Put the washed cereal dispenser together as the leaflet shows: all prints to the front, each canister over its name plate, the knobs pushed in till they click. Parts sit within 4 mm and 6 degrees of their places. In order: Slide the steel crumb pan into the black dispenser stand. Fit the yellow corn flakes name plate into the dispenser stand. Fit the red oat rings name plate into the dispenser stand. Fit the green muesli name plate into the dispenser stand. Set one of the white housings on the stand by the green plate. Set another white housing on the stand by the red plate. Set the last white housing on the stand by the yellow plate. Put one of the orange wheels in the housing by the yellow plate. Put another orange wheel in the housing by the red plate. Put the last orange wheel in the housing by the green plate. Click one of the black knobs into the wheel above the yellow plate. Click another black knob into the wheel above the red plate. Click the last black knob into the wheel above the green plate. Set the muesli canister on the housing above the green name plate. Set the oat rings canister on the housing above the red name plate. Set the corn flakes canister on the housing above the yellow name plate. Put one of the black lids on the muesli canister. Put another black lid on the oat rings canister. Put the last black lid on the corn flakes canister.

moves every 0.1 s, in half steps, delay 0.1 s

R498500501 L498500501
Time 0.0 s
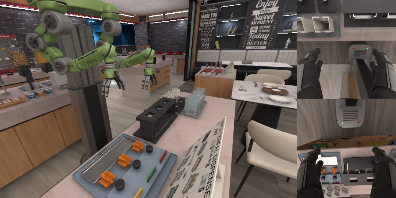C523 R442570462500600500556500583126t518426647i518574647m482574647r482426647e368528468 L502581520500600500444500417126t518574647i518426647m482426647r482574647e433537549

E491497
E472490
E453483
E450482
hold
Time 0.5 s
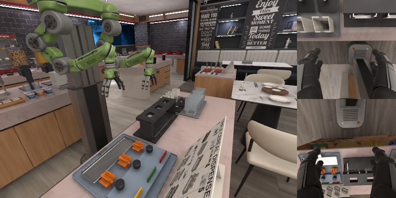C523 R442570462500600500556500583126t518426647i518574647m482574647r482426647e368528468 L502582520500600500444500417126t518574647i518426647m482426647r482574647e433537549

hold
hold
hold
hold
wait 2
L515486497500516500500t500496500i500504500m500504500r500496500
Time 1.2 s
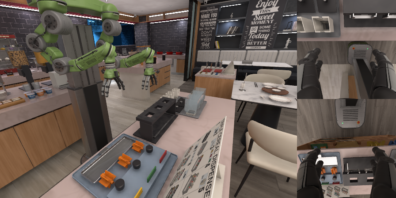C523 R442570462500600500556500583126t518426647i518574647m482574647r482426647e368528468 L502582520500600500444500417126t518574647i518426647m482426647r482574647e433537549

L532476493500532500500t500490500i500510500m500510500r500490500
L539472490500538500500t500488500i500512500m500512500r500488500
L539472490500538500500t500490500i500511500m500511500r500489500
L539472490500538500500t500493500i500511500m500511500r500489500e539480486
L539472490499538498500t500495500i500511500m500511500r500489500e537472487
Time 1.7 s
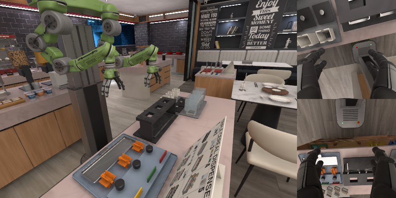C523 R442570462500600500556500583126t518426647i518574647m482574647r482426647e368528468 L511575518500600500422500437105t518560647i518440647m482440647r482560647e443533544

L537472490499538498500t500495500i500504500m500504500r500496500e535470488
L536472492500538500500t500494500i500504500m500504500r500496500e537474487
L538470491500538500500t500499500i500501500m500501500r500499500e537474487
L538472491499538498500t500495501i500516500m500516500r500484500e537476487
L538472491501538497500t500501500i500501500m500501500r500499500e535474488
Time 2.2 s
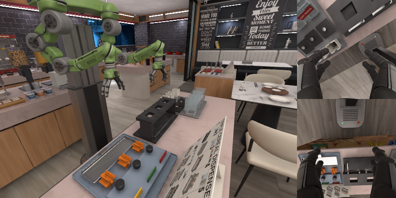C523 R442570462500600500556500583126t518426647i518574647m482574647r482426647e368528468 L522568515499600500405499469090t518554647i518448647m482448647r482552647e454526541

L538472491501536497500t500497500i500501500m500501500r500499500e537474487
L537472490500536500500t500498499i500495499m500495499r500505499e537472487
L538470491500538500500e538474489
L538470491499538498500i500498500m500498500r500502500e535472488
L538472491499538498500i500499500m500499500r500501500e535474488
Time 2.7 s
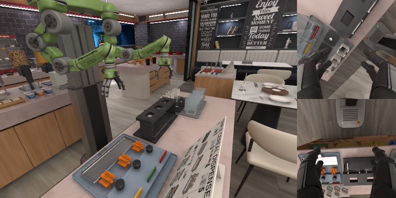C523 R442570462500600500556500583126t518426647i518574647m482574647r482426647e368528468 L532562513499600500400499500083t518550647i518451646m482451646r482549646e462520538

L537472490499538498500e537476487
L537472490499538498500e537474487
L536472492500538500500
L538470491502538499500
L537470490501536497500e535472488
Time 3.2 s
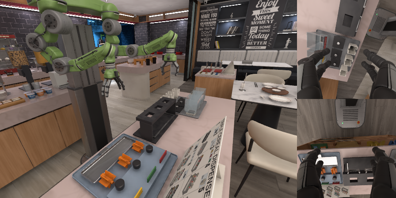C523 R442570462500600500556500583126t518426647i518574647m482574647r482426647e368528468 L543554510499600500408499539084t518550647i518450647m482450647r482550647e475511534

L533474492499534498500
L519482496499522498500
hold
hold
hold
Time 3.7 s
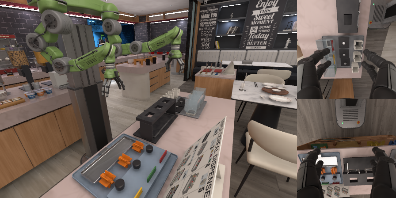C523 R442570462500600500556500583126t518426647i518574647m482574647r482426647e368528468 L550550509500600500418500557084t518550647i518450647m482450647r482550647e479508533

hold
hold
L496498498
L494498499
hold
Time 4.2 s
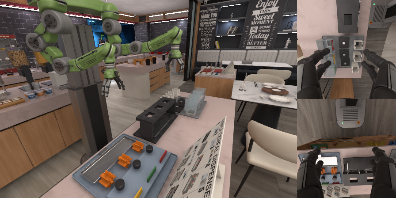C523 R442570462500600500556500583126t518426647i518574647m482574647r482426647e368528468 L549550509500600500418500557084t518550647i518450647m482450647r482550647e479508533

hold
hold
B502497500
B509488502
B518475504
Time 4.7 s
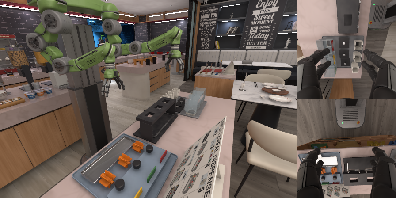C523 R442570461500600500556500583126t518426647i518574647m482574647r482426647e368528466 L549550508500600499417501556084t518550647i518450647m482450647r482550647e479508530

B525463506
B530456506
B532455506
R499500496 B530457506
B524465506
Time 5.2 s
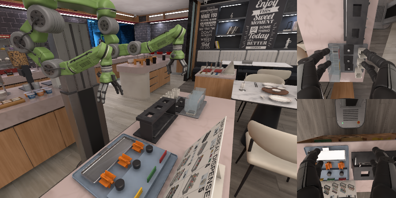C523 R444571432500600501554499584126t518426647i518574647m482574647r482426647e370528439 L550550481500600501416500555084t518550647i518450647m482450647r482550647e479508506

B517476504
B508490502
hold
hold
hold
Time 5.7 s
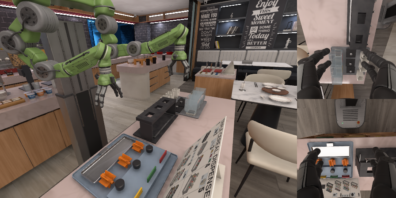C523 R445570427500600500554500584126t518426647i518574647m482574647r482426647e370528431 L550550477500600500416500554084t518550647i518450647m482450647r482550647e479508499

hold
hold
hold
hold
hold
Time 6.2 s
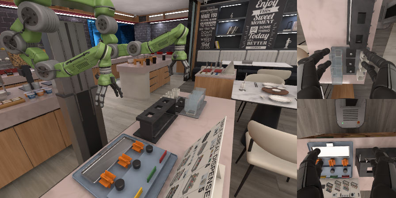C523 R445571426500600500554500584126t518426647i518574647m482574647r482426647e371528431 L550550476500600500416500554084t518550647i518450647m482450647r482550647e479508499

hold
hold
R498506501e503506501 L498504501e502506499
R499518498e503518501 L498516497e502518499
R498532497e503532501 L498530497e502532499
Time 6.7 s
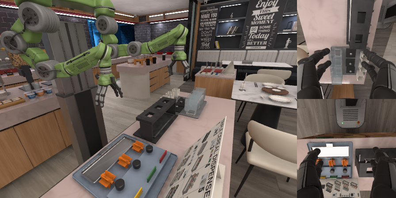C523 R445571427500600500554500584126t518426647i518574647m482574647r482426647e370528431 L550551478500600500416500554084t518550647i518450647m482450647r482550647e479508499

R499542498e500542500 L499542498e502542499
R498552501e500550500 L498552501e500550500
R497552502e500552500 L497552502e500550500
R497548502e500548500 L497548502e500548500
R498544501e502544499 L498542501e502544499
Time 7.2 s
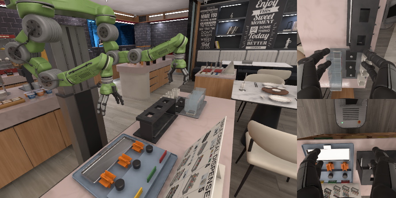C523 R445584427500600500554500584126t518426647i518574647m482574647r482426647e370540431 L550564477500600500416500554084t518550647i518450647m482450647r482550647e479520499

R497544499e502544499 L497542499e502544499
R497542499e502544499 L497540499e502544499
R497542499e500544500 L497542499e502544499
R498544501e502544499 L498542501e502544499
R498544501e502544499 L498542501e500544500
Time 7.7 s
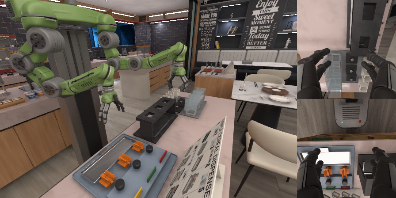C523 R445598427500600500554500584126t518426647i518574647m482574647r482426647e370554431 L550577477500600500416500554084t518550647i518450647m482450647r482550647e479534499

R498542501e502544499 L498540501e502542499
R497534499e503540501 L497534499e502540499
R497524499e503532501 L497524499e502530499
Re503516501 L497510499e502514499
hold
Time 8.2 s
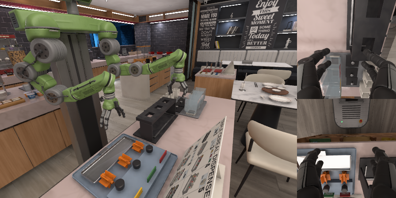C523 R445605427500600500554500584126t518426647i518574647m482574647r482426647e370563431 L550585477500600500416500554084t518550647i518450647m482450647r482550647e479543499

R498500501
hold
hold
R482490497500484500500t500502500i500498500m500498500r500502500 L502498541
R465478494500468500500t500508500i500492500m500492500r500508500 L507496581
R458474494500462500500t500512500i500488500m500488500r500512500e467486504 L508494599
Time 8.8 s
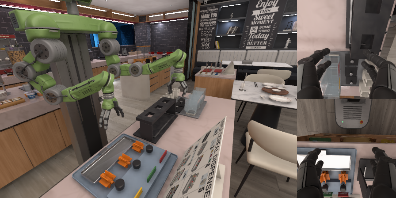C523 R442603426500600500544500590125t518429647i518570647m482570647r482430647e367561431 L551584485500600500416500554084t518550647i518450647m482450647r482550647e479543503

R461476494500462500500t500511500i500489500m500489500r500511500e472496504 L508494602e501496539
R464480492500462500500t500508500i500489500m500489500r500511500e475498506 L508494599e503492538
R466482488498462501500t500506500i500489500m500489500r500511500e478494507 L511496595
R470486486499462503500t500505500i500489500m500489500r500511500e483498506 L511496595
R473488484501462502500t500505500i500489500m500489500r500511500e486504509 L510494598e509490537
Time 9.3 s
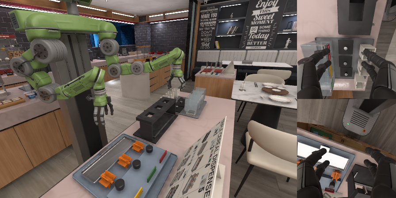C523 R433598424500600500509500600093t518444647i518552647m482552647r482448647e360560433 L554583512500600499416500554084t518550647i518450647m482450647r482550647e480542513

R478492481500462500500t500507500i500489500m500489500r500511500e491504508 L507494597
R482496479498462501500t500508500i500489500m500489500r500511500e494500509 L507494597
R485500476498462501500t500509500i500489500m500489500r500511500e498500511 L508496594
R488504474500462500500t500509500i500495500m500495500r500505500e500500512 L509494592
R493508471500462500500t500509500i500495500m500495500r500505500e503500512 L506494577
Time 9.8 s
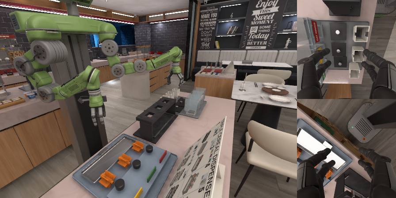C523 R428597418500600501474500597066t518456647i518537647m482537647r482463647e358561436 L557582538500600499416500554084t518550647i518450647m482450647r482550647e484540524

R497512469498462501500t500508500i500496500m500496500r500504500e508498509 L503494557
R502516466498462501500t500502499i500494499m500494499r500506499e513500506 L500496531
R504518462500462500500t500513497i500478494m500478494r500522494e518504505
R508522460499462498500t500504500i500499500m500499500r500501500 L497498499
R512526459499462498500t500510499i500491498m500491498r500509498
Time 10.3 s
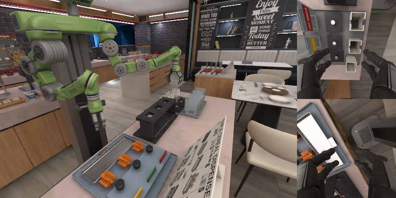C523 R429601409500600501445499583041t518468645i518524644m482524644r482476644e361561438 L558582546500600500416500554084t518550647i518450647m482450647r482550647e486540527

R515530457499462498500t500498501i500510502m500510502r500490502
R519534455499462498500i500507501m500507501r500493501
R519546455499464498500
R519556459499468498500
R512562474499480498500
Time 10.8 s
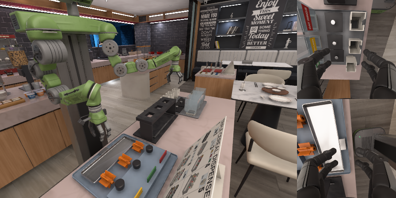C523 R435613397500600501418499557049t518467646i518532646m482532646r482468646e371566435 L558582546500600500416500554084t518550647i518450647m482450647r482550647e486540527

R502560489499492498500
R498538497
hold
hold
hold
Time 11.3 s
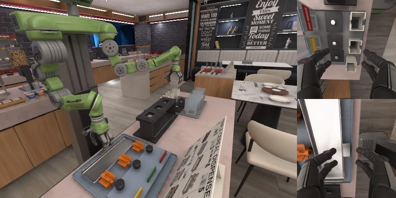C523 R436621395500600500416500554049t518467646i518533646m482533646r482467646e371569435 L558582546500600500416500554084t518550647i518450647m482450647r482550647e486540527

hold
hold
R496500498 L498496497
hold
hold
R497498499 L497498499
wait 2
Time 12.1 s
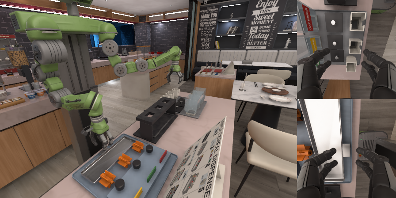C523 R436621395500600500416500554049t518467646i518533646m482533646r482467646e371569435 L558582545500600500416500554084t518550647i518450647m482450647r482550647e486540527

R497520499t500505500i500495500m500495500r500505500
R496540500498498501500
R494550502
R494546502t500504500i500495500m500495500r500505500
R492528503t500504500i500495500m500495500r500505500
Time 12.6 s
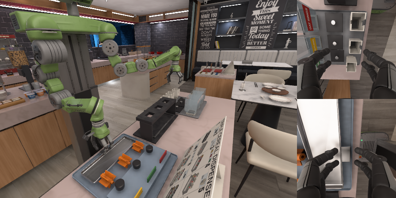C523 R435631395499600499415500553039t518473646i518527646m482528646r482473646e370572436 L558582545500600500416500554084t518550647i518450647m482450647r482550647e486540527

R487508506t500504500
R485500507t500499500i500495500m500495500r500499500
R485500507t500499500i500496500m500496500r500499500
R490500504i500496500m500496500
Ri500496500m500496500
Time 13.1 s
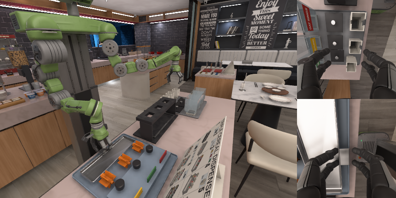C523 R433632397500600499415500553032t518473647i518521646m482521646r482473647e367572438 L558582545500600500416500554084t518550647i518450647m482450647r482550647e486540527

Ri500496500m500496500
Ri500496500m500496500
Ri500496500m500496500
Ri500496500m500496500
Ri500496500m500496500
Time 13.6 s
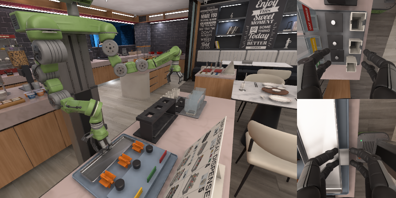C523 R433632397500600499415500553026t518473647i518515647m482515646r482472647e367572438 L558582545500600500416500554084t518550647i518450647m482450647r482550647e486540527

Ri500495500m500495500
Rt500506498i500493497m500493497r500509498
Rt500519494i500476488m500476488r500527491
Rt500531487i500462475m500463475r500543479
Rt500534484i500459471m500459471r500546474
Rm500459471
Ri500459471
Rr500544475
R497496499
R497484499
R499472506
